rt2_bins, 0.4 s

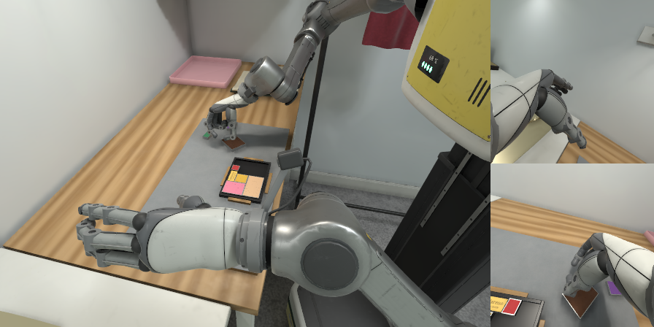R 492 -327 55, 18 31 -93, 86 -51 -1, 10, tips 17 32 122, 18 70 123, 7 47 79, -11 44 71. L 603 120 278, 58 -72 -39, -81 -48 -34, 104, tips 9 10 133, 25 -112 135, 7 -113 135, -11 -113 131. Base. Camera 495 369 555, -8 -75 -66, -99 12 -1

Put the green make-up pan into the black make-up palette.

0 145 72 125 125 129 114 229 128 128 128 128 128 128 127 128 129 128 128 128 128 128 128 128 128 128 0 128 128 128 128 128 128 128 128 128 128 128 128 128 128 128
